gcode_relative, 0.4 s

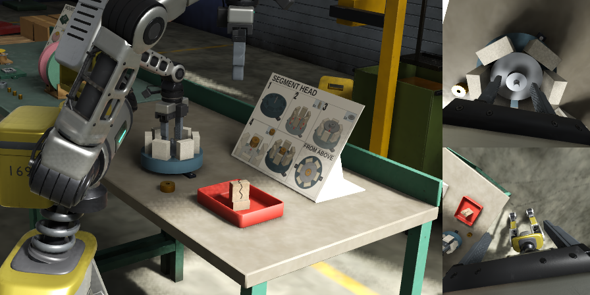R 341 18 485, 0 0 -100, 0 -100 0, 110. L 135 703 92, 1 0 -100, 48 88 0, 60. Base. Camera 364 -1327 798, -4 94 -34, 100 5 4

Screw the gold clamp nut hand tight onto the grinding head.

T2 G91 G1 X2.7 Y-45.1 Z42.9 A0.1 B-0.1 C-2.8 S60.4
